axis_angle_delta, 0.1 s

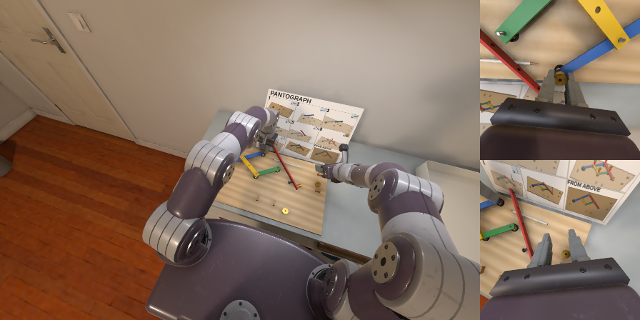R 532 -173 123, 54 31 -79, 49 -87 0, 34. L 591 96 56, 0 0 -100, 13 99 0, 23. Base. Head 19 57. Camera 10 22 848, 51 18 -84, 33 -95 0

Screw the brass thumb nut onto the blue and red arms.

right position: 0.0 0.0 0.0
left position: 0.0 0.0 -0.1; rotation: 0.00 -0.02 -1.00 28.8; gripper: 0.1
base: 0.0 0.0 0.0
